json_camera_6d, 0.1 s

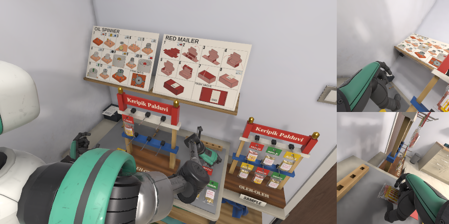R 236 283 1004, 8 65 76, 93 23 -29, 30, tips 16 16 108, 16 79 109, 6 44 69, -10 41 61, -21 39 55. L -354 132 831, 62 -30 73, 70 62 -34, 40, tips 15 -10 116, 15 -85 116, 6 -44 74, -10 -40 66, -21 -39 59. Base. Camera 841, 3 -81 -59
{"right": {"position": [0.236, 0.283, 1.004], "rotation": [0.359, -0.729, 0.583, 0.930, 0.228, -0.288], "gripper": 0.030, "thumb": [0.016, 0.016, 0.108], "index": [0.016, 0.079, 0.109], "middle": [0.006, 0.044, 0.069], "ring": [-0.010, 0.041, 0.061], "little": [-0.021, 0.039, 0.055]}, "left": {"position": [-0.354, 0.132, 0.831], "rotation": [0.351, -0.722, -0.596, 0.701, 0.625, -0.344], "gripper": 0.040, "thumb": [0.015, -0.010, 0.116], "index": [0.015, -0.085, 0.116], "middle": [0.006, -0.044, 0.074], "ring": [-0.010, -0.040, 0.066], "little": [-0.021, -0.039, 0.059]}, "base": [0.000, 0.000, 0.000]}

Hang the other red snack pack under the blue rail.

{"right": {"position": [0.247, 0.252, 0.969], "rotation": [0.279, -0.740, 0.612, 0.952, 0.131, -0.276], "gripper": 0.015, "thumb": [0.016, 0.021, 0.107], "index": [0.016, 0.072, 0.107], "middle": [0.006, 0.044, 0.066], "ring": [-0.010, 0.042, 0.059], "little": [-0.021, 0.040, 0.054]}, "left": {"position": [-0.354, 0.132, 0.830], "rotation": [0.351, -0.721, -0.597, 0.701, 0.625, -0.343], "gripper": 0.040, "thumb": [0.015, -0.010, 0.116], "index": [0.014, -0.084, 0.117], "middle": [0.006, -0.044, 0.074], "ring": [-0.010, -0.040, 0.066], "little": [-0.022, -0.039, 0.059]}, "base": [0.000, 0.000, 0.000]}
